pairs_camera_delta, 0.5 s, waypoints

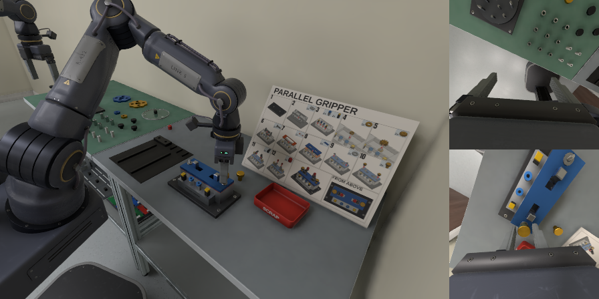R -1 68 635, -4 85 53, 7 -53 85, 33. L -698 -279 894, -4 85 53, 94 21 -28, 110. Base. Camera 494, 4 -85 -53

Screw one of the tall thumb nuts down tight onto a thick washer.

R: position x=+0 y=+0 z=+0 rotation rx=+2.9 ry=-55.4 rz=-35.0 | L: position x=+0 y=+0 z=+0 | base forward=+0 left=+0 turn_left=+0.0
